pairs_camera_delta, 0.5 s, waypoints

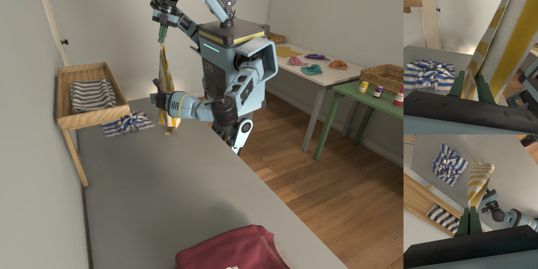R -194 -455 1157, -28 86 42, 95 32 -3, 2. L -224 -210 1288, -25 -26 93, 96 -16 22, 28. Base. Camera 1611, 0 -83 -56

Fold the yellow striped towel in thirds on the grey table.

R: position x=+0 y=+0 z=+0 rotation rx=+0.0 ry=-0.1 rz=+0.0 grip=-2 | L: position x=-6 y=+2 z=+11 | base forward=+0 left=+0 turn_left=+0.0
